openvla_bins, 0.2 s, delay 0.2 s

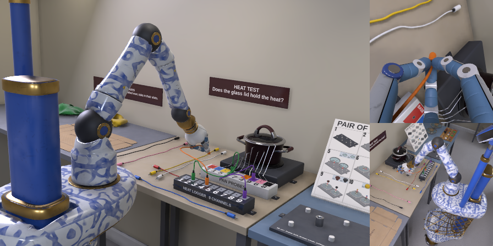R 84 106 1669, 39 58 72, 92 -31 -26, 2, tips 0 -9 146, 8 5 147, -8 4 147. Base. Camera 590, 4 -97 -24

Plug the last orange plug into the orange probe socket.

122 102 100 107 114 125 0 128 128 128 128 128 128 128 128 128 128 128 128
